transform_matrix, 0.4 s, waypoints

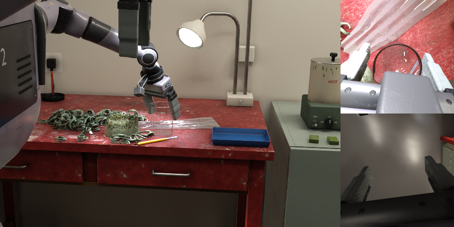R 340 51 377, -3 4 -100, 4 100 3, 94. L 314 737 68, 22 31 -93, 82 -57 1, 94. Camera 474 -745 487, -9 96 -27, 100 10 1
right matrix: -0.999 0.037 -0.035 0.340 0.036 0.999 0.036 0.051 0.036 0.035 -0.999 0.377; gripper: 0.094
left matrix: 0.522 0.825 0.217 0.314 0.766 -0.565 0.307 0.737 0.376 0.006 -0.927 0.068; gripper: 0.094

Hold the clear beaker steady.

right matrix: -0.958 0.223 -0.181 0.348 0.180 0.958 0.224 0.072 0.223 0.182 -0.958 0.337
left matrix: 0.533 0.820 0.209 0.314 0.763 -0.573 0.300 0.737 0.366 0.000 -0.931 0.068; gripper: 0.061
